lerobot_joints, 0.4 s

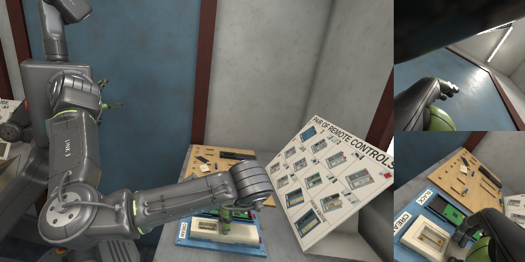R joints -21 59 44 86 95 -94 -69, 303 -545 47, 1 1 -100, 65 76 1, 21, tips 15 25 124, 24 62 124, 6 60 124, -10 41 61, -21 40 55. L joints -44 16 -17 138 6 65 -5, 217 150 263, 84 -23 50, 44 -24 -86, 96, tips 15 12 123, 21 -106 124, 4 -106 125, -13 -107 122, -28 -104 102. Torso joints 362. Base. Camera -17 -821 435, 56 76 -33, 81 -58 8
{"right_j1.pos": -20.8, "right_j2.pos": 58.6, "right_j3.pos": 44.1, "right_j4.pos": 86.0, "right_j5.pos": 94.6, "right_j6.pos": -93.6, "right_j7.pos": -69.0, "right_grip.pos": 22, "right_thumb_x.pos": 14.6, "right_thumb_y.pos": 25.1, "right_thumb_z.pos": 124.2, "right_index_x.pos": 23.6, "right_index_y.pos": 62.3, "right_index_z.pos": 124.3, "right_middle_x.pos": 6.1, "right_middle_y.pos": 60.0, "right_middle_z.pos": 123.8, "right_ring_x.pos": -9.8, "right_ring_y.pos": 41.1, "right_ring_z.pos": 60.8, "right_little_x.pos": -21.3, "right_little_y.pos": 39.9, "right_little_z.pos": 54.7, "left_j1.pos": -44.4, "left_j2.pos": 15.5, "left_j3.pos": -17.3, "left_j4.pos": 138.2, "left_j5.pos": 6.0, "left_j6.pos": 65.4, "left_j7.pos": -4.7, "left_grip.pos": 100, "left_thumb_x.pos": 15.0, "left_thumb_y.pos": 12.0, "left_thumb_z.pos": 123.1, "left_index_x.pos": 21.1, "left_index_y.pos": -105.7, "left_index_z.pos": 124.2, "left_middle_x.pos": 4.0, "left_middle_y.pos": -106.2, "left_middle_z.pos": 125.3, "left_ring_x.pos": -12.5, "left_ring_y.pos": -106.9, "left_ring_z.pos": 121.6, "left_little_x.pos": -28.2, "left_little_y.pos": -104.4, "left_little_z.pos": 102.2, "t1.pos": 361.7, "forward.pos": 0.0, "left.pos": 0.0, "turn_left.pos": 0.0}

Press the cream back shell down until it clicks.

{"right_j1.pos": -21.2, "right_j2.pos": 58.8, "right_j3.pos": 44.7, "right_j4.pos": 86.6, "right_j5.pos": 94.2, "right_j6.pos": -94.3, "right_j7.pos": -68.3, "right_grip.pos": 34, "right_thumb_x.pos": 14.8, "right_thumb_y.pos": 21.0, "right_thumb_z.pos": 124.2, "right_index_x.pos": 23.8, "right_index_y.pos": 72.6, "right_index_z.pos": 125.4, "right_middle_x.pos": 6.1, "right_middle_y.pos": 72.3, "right_middle_z.pos": 124.9, "right_ring_x.pos": -9.7, "right_ring_y.pos": 41.2, "right_ring_z.pos": 62.1, "right_little_x.pos": -21.3, "right_little_y.pos": 38.9, "right_little_z.pos": 58.2, "left_j1.pos": -44.5, "left_j2.pos": 15.6, "left_j3.pos": -17.3, "left_j4.pos": 138.4, "left_j5.pos": 6.0, "left_j6.pos": 65.3, "left_j7.pos": -4.7, "left_grip.pos": 100, "left_thumb_x.pos": 15.0, "left_thumb_y.pos": 12.0, "left_thumb_z.pos": 123.1, "left_index_x.pos": 21.1, "left_index_y.pos": -105.6, "left_index_z.pos": 124.2, "left_middle_x.pos": 4.0, "left_middle_y.pos": -106.2, "left_middle_z.pos": 125.3, "left_ring_x.pos": -12.6, "left_ring_y.pos": -106.9, "left_ring_z.pos": 121.5, "left_little_x.pos": -28.2, "left_little_y.pos": -104.3, "left_little_z.pos": 102.2, "t1.pos": 361.3, "forward.pos": 0.1, "left.pos": -0.1, "turn_left.pos": 0.0}
